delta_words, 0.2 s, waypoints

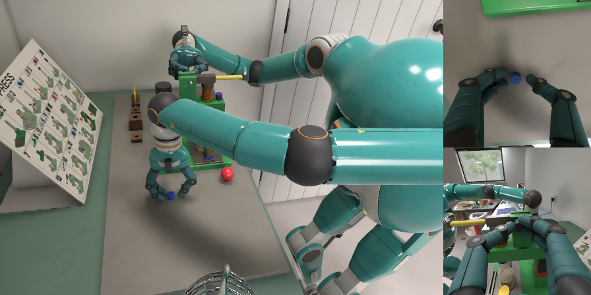R -65 346 762, 15 -2 -99, -99 0 -15, 5, tips 0 -11 144, 12 10 145, -12 13 145. L -94 569 557, 1 100 0, 100 -1 9, 30, tips 0 24 145, 12 -23 146, -12 -23 146. Base. Camera 599, 3 61 80, 100 -5 0

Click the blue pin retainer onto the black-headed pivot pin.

R left 1 down 2 tipaway 0 close 5t500519490i500486494m500479489 L down 1 open 3t500502501i500499500m500499500
